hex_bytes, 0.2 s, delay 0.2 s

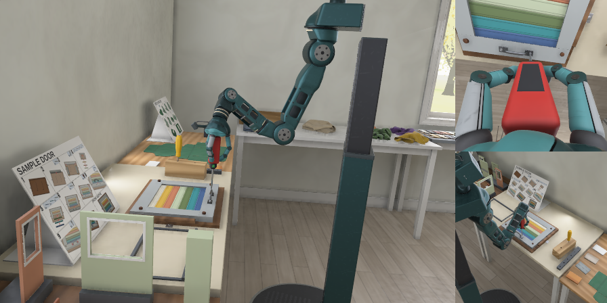R -22 393 1487, -3 100 0, 41 1 91, 36, tips 0 -31 151, 25 14 152, -17 10 151. Base. Camera 1379, 2 24 97, 100 -7 0

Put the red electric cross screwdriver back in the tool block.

97E9957A67FB7F3874DAB800800800800800800800800800800800800
